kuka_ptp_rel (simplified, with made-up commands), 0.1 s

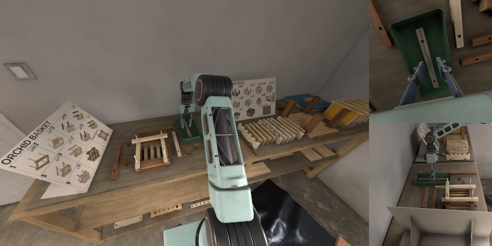R joints 9 50 10 68 -8 63 -1, 651 -41 59, 0 0 -100, -2 100 0, 38. Torso joints 304. Base. Camera 3 116 630, 75 -17 -64, -22 -98 0

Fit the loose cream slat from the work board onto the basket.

PTP_REL {A1 0.15, A2 -2.94, A3 1.26, A4 4.32, A5 -0.63, A6 -1.19, A7 1.63}
